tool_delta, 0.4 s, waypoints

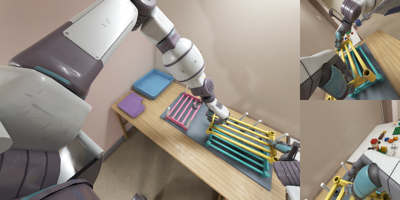R 661 596 220, 16 59 79, 96 9 -26, 4, tips 22 45 153, 31 70 154, 6 70 154. L 378 587 348, 15 99 7, -85 9 51, 3, tips 21 -47 152, 29 -70 154, 6 -70 154. Base. Camera 760, 0 75 66, 100 0 0

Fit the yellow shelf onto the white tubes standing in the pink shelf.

R582438581542496469496t503529488i498483492m500490495 L536537469493497449497t503474489i500516493m501508496
